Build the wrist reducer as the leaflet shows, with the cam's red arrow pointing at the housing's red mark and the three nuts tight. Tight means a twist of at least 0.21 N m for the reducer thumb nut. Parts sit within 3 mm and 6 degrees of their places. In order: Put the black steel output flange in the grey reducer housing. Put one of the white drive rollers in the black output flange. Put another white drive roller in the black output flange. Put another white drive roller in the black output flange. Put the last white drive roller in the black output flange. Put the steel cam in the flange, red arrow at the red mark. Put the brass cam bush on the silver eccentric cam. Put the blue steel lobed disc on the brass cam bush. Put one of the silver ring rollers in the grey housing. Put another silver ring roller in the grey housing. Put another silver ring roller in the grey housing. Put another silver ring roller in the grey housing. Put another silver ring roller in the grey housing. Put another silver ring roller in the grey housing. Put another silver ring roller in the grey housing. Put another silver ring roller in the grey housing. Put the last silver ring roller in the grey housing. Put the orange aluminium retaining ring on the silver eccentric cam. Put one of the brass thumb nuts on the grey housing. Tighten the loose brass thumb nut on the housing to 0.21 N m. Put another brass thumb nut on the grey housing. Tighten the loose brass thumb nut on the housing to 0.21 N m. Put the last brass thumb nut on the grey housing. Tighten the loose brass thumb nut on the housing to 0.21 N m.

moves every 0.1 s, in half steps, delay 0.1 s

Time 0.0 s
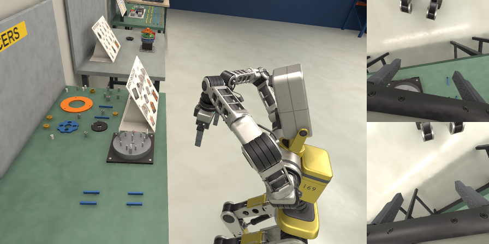C534 R565667510500600500468500405110e618625557 L538643439500600500468500405110e568601375

hold
R500496500 L500498500
R500488500e500488500 L500490500e500488500
R500478500e500476500 L500478500e500476500
R500468500e500466500 L500466500e500466500
R500460500e500462500 L500458500e500462500
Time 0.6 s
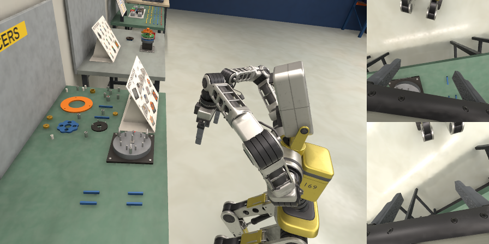C534 R565663510500600500468500405110e618622557 L538640439500600500468500405110e568599375

R500450500e499456498 L500450500e501458502
R500450500e499456498 L500450500e501458502
R500456500e500458500 L500456500e500458500
R500456500e500458500 L500458500e500458500
R500460500e500458500 L500460500e500458500
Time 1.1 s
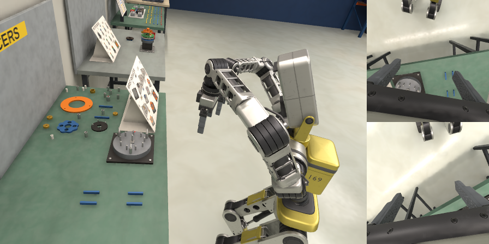C534 R565651510500600500468500405110e618611557 L538627439500600500468500405110e568588375

R500460500e500458500 L500458500e500458500
R500458500e500458500 L500458500e500458500
R500456500e500458500 L500456500e500458500
R500460500e500460500 L500460500e500458500
R500460500e500460500 L500460500e500458500
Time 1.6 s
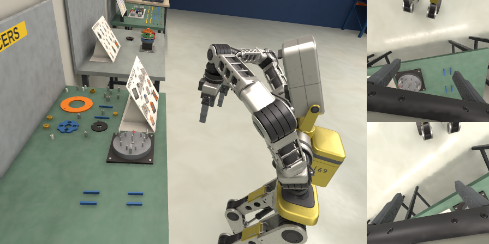C534 R565639510500600500468500405110e618599557 L538616439500600500468500405110e568577375

R500460500e500458500 L500460500e500458500
R500460500e500458500 L500458500e500458500
R500458500e500458500 L500458500e500458500
R500458500e500458500 L500458500e500458500
R500460500e500458500 L500460500e500458500
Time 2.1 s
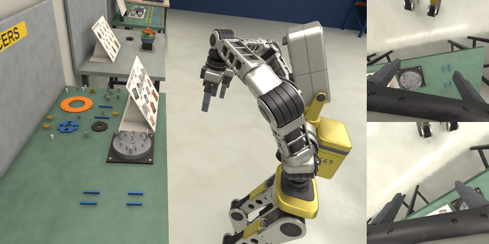C534 R565628510500600500468500405110e618588557 L538605439500600500468500405110e568565375

R500460500e500458500 L500460500e500458500
R500458500e500458500 L500460500e500458500
R500464500e501460502 L500466500e499460498
R500476500e499468503 L500476500e499466496
R500488500e499482503 L500486500e497480499
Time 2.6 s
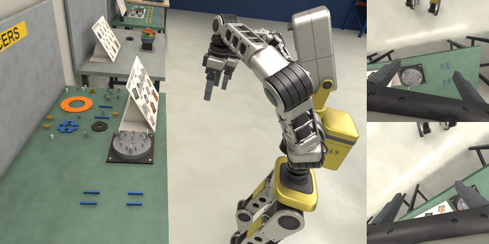C534 R565618510500600500468500405110e618577557 L538594439500600500468500405110e568554375

hold
hold
hold
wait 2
B503500499
L500500500 B510500494
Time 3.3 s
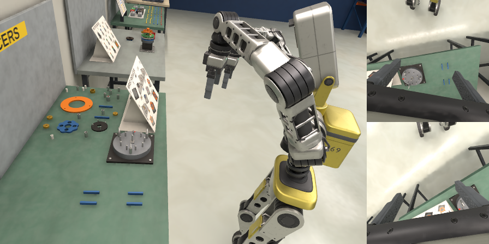C534 R565617510500600500468500405110e618575558 L538593439500600500468500405110e568551375

B521500487
B533499481
B543499476
R497502503 B552499471
L499500503 B558498466
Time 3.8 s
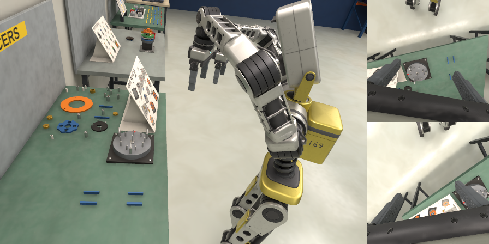C534 R555617520500600500462500408110e612575563 L524593451500600500462500408110e552551383

B563498463
B566498462
B567498461
B565497462
B562497464
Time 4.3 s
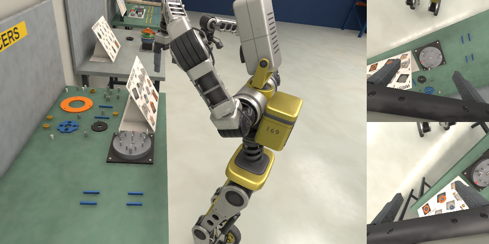C534 R535617545500600500449500414110e598575579 L494594481500600500449500414110e513551409

B557498467
B551499470
B543499475
B533499481
B521500487
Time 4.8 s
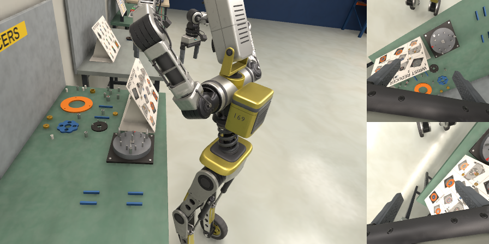C534 R521617566500600500440500420110e587575594 L473594508500600500440500420110e483551435

L502498496 B510500494
hold
hold
hold
hold
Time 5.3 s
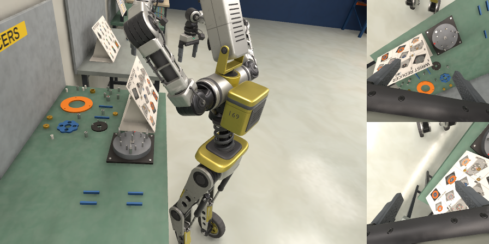C534 R520617569500600500439500421110e585575597 L471593511500600500439500421110e477552441

hold
E512504
E539513
E572525
E599534
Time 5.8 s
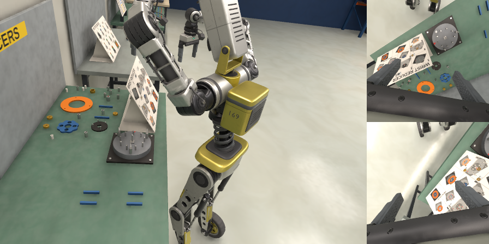C534 R520617569500600500439500421110e585575597 L471593511500600500439500421110e477552441

E608538
E597534
E568523
hold
hold
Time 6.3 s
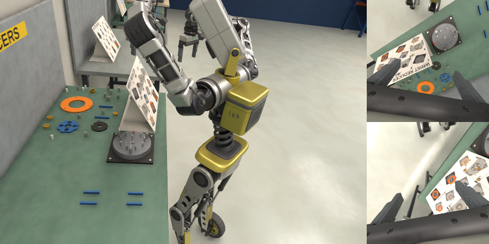C534 R520617569500600500439500421110e585575597 L471593511500600500439500421110e477552441

hold
hold
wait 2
R508504526500502500500 L480522501500498500491
R517508555500504500500 L456548505500496500500
R523510579500506500500 L438568508500494500500
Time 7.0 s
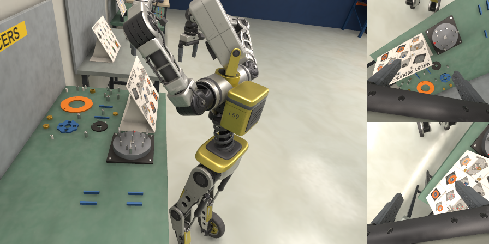C534 R520617571500600500438500421110e586575597 L469595511500600500439500421101e477552441

R525510587500506500500 L430574508500494500500
R525510579500506498500e537520508 L428576508500494500500
R520508563 L428576508500492500500e459544513
R510504535502502500500 L426578507500492500500e459548513
L426580507500494500500e459556513
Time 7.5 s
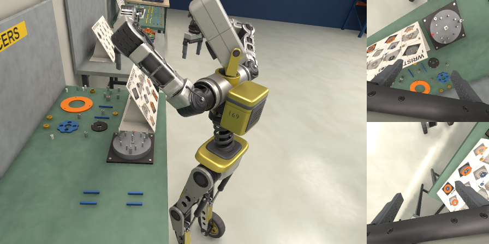C534 R526620591500600499435500424110e596582600 L451615514500600500444500417101e466562443

L428578506500494502500e463554516
L428578508500494502500e471546520
L428576508502492502500e471552522
L428578508502492500500e471560524
L430582506500494500500
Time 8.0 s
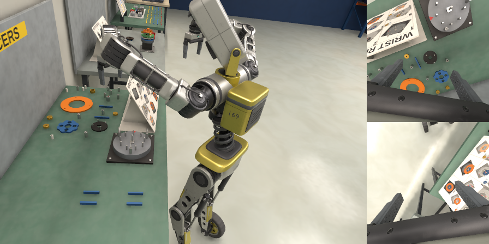C534 R527620593500600500434500425110e596582601 L432636515500600500449500414101e457576448

L438586508500494502500
L450592507500492502500
L462596504500492502500
L476602503500494502500
L488604503502494500500
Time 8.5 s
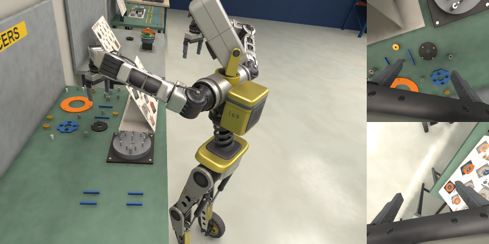C534 R527620593500600500434500425110e596582601 L417660517500600499455500410101e452591456

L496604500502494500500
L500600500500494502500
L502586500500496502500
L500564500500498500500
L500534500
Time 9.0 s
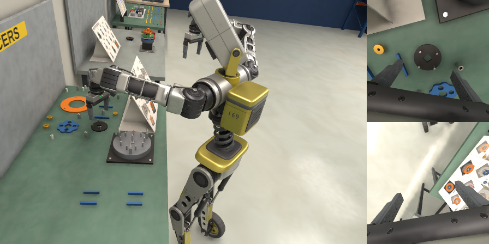C534 R527620593500600500434500425110e596582601 L415687517500600500460500408101e450606460

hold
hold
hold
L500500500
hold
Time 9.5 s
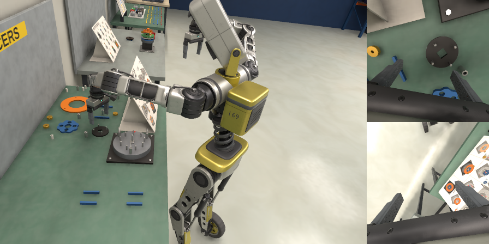C534 R527620593500600500434500425110e596582601 L415691517500600500460500408101e450608461

hold
hold
L507494480500496500500
L516486459500492500500
L522480441500490500500
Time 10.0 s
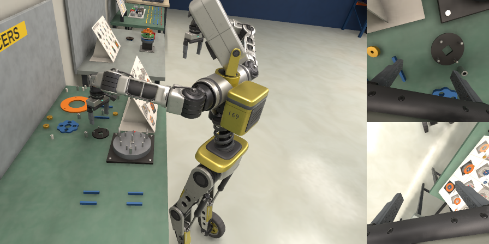C534 R527620593500600500434500425110e596582601 L416691516500600500461500408101e450607459

L528482436500490500500e493482422
L521504455500492500500e496506440
L511524477
L504524494
L500508500
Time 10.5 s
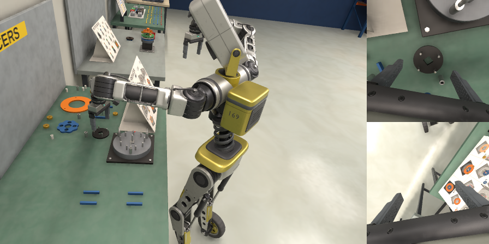C534 R527620592500600500434500425110e596582601 L421690503500600500468500405101e449605444

L500500500
hold
hold
hold
L500520500
L500542500500502500500
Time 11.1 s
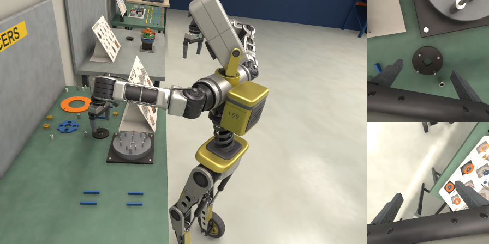C534 R527620593500600500434500425110e596582601 L421691503500600500468500405101e449606444

L500550498
L500546500500502500500
L500540500
L500532500
L500518500
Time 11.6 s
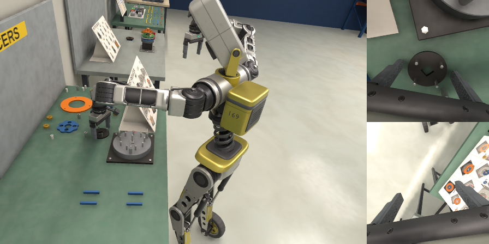C534 R527620593500600500434500425110e596582601 L421703503500600500467500406101e449612447

hold
L500500500
hold
L500500500502500500460
L500500500502500500460
L500500500500500500460
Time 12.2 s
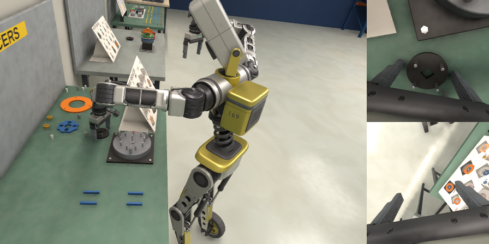C534 R527620593500600500434500425110e596582601 L421705503500600500467500406090e449613447

L500500500500500500490
L500500500500500500490
L500500500500500500490
L500494500
L500472500
L500444500
L506422498500504500500
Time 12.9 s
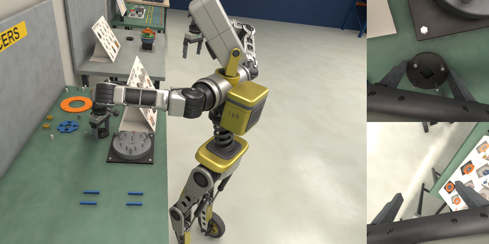C534 R527620593500600500434500425110e596582601 L421703503500600500467500406083e448612446

L518412493500508500500
L533412484500512500500e505448458
L547414475500518500500e509448449
L560422468498522500500
L570434466498524500500
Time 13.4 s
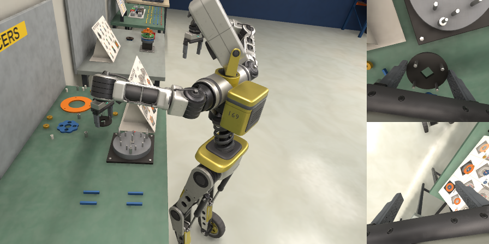C534 R527620593500600500434500425110e596582600 L428681500500600500458500409083e450600436

L580456459500524498500
L587478455500524498500
L591496452498524500500
L591508454498522498500
L586520459500522498500
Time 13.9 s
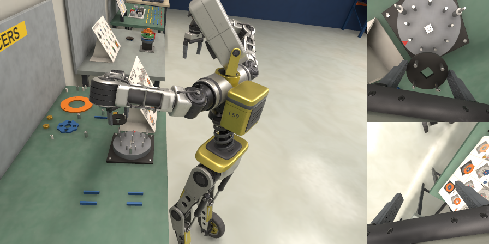C534 R527620593500600500434500425110e596582601 L449671488499600500439499421083e454596420

L574530463500520500500
L547540475500512500500
L521544489
L506530498
hold
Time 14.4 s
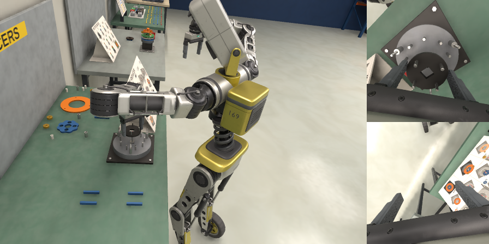C534 R527620593500600500434500425110e596582601 L465680481500600500429500430083e456601413

hold
hold
L502512500e500520496
L502530498e498530498
L500540498
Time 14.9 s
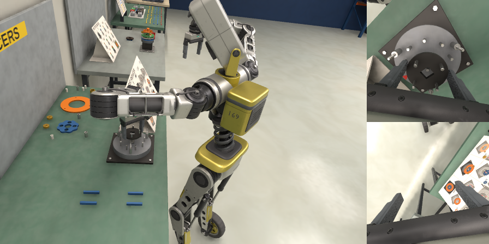C534 R527620593500600500434500425110e596582601 L465684481500600500429500430083e455603414

L500538500
L502530500
L500520500
L500512500
L500508500
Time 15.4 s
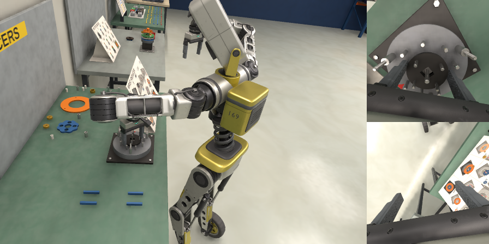C534 R527620593500600500434500425110e596582601 L465693480500600500429500430083e454608416

L500508500
L500510500
L500506500
hold
hold
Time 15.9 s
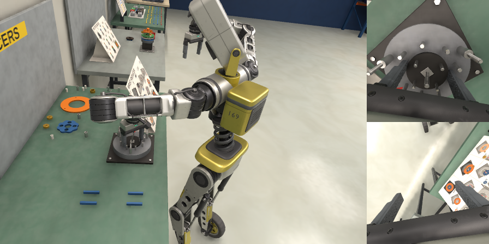C534 R527620593500600500434500425110e596582601 L465695480500600500429500430083e454609416

L500500500500500500510
L500500500500500500504
L500486500
L500458500
L496434500
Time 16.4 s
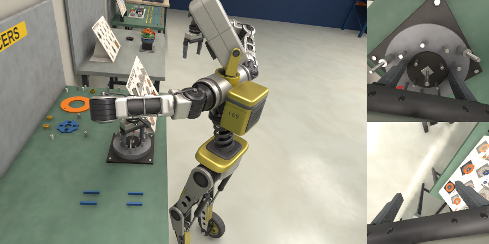C534 R527620593500600500434500425110e596582601 L465693481500600500429500430087e454608416

L490422501
L468426502502494502500
L436440504506484508500
L412456507509478511500e511484479
L400466508509478511500
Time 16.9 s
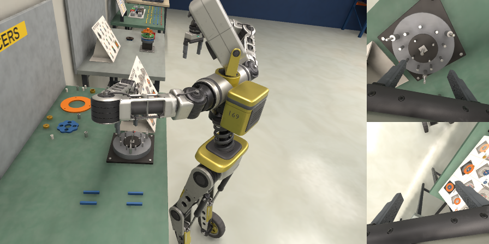C534 R527620593500600500434500425110e596582601 L455674481496600503435500424087e457604409

L394474508509478513500
L392482507509476513500
L390488505509476515500
L390494505507478516500
L390500507507478516500
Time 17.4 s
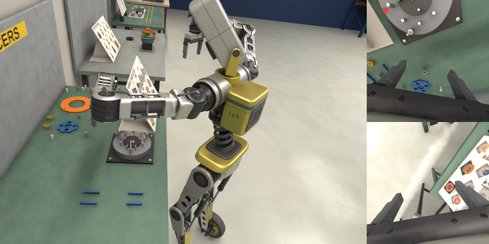C534 R527620593500600500434500425110e596582601 L427669483483598509452500412087e457602409

L390506507507476516500e486498531
L392516507507476518500e484498537
L394528504505476518500
L398540504505476518500
L404550504503476518500
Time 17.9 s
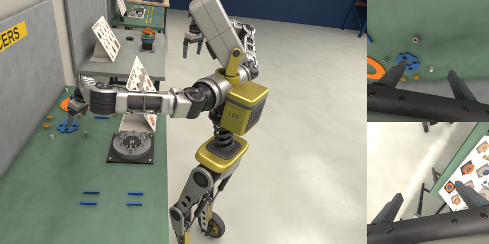C534 R527620593500600500434500425110e596582601 L398673484467594509473500404087e453603419

L410558501503476518500
L412562503503478518500
L424560503503482514500
L444554503503488510500
L466540502
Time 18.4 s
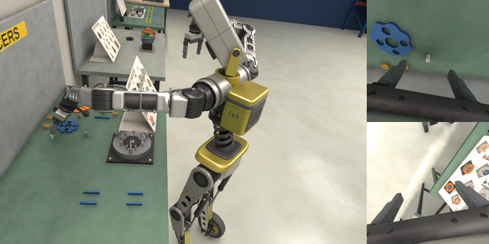C534 R527620593500600500434500425110e596582601 L375688484454589503492500400087e449611435

hold
L498504502
hold
hold
hold
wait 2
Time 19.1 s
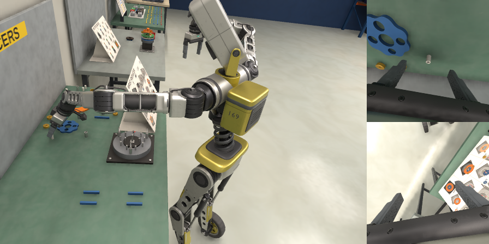C534 R527620593500600500434500425110e596582601 L372692485452588503493500400087e449616440

L502502500
hold
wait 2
L488522499500500500460
L476544499500500500460
L474550502500500500460
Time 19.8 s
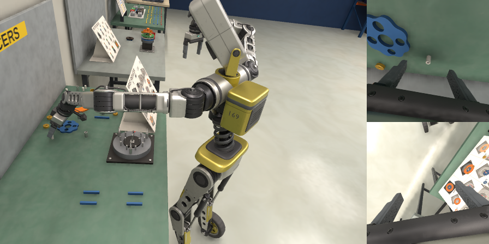C534 R527620593500600500434500425110e596582601 L371693485452588503493500400070e449617441

L478540501500500500481
L488522501
hold
hold
hold
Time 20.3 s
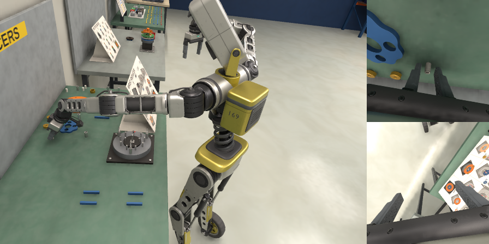C534 R527620593500600500434500425110e596582601 L367702485453588503493500400028e450625449

L500500500500500500472
hold
hold
hold
L506486500
L520460499
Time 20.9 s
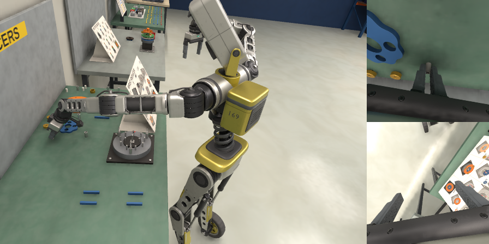C534 R527620593500600500434500425110e596582601 L367702485453588503493500400011e450625449

L542442497500496500500
L568442496500492500500
L588452495500488500500
L600462494500484498500e508452441
L604468494500482498500e509462453
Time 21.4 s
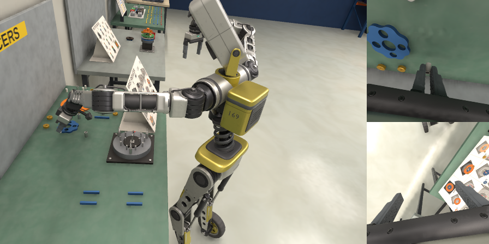C534 R527620593500600500434500425110e596582601 L380689484452587501498500400011e449611433

L606470496500482498500e510472461
L608472495498482498500
L610474493498482498500
L610476495500482500500
L610476495500482500500
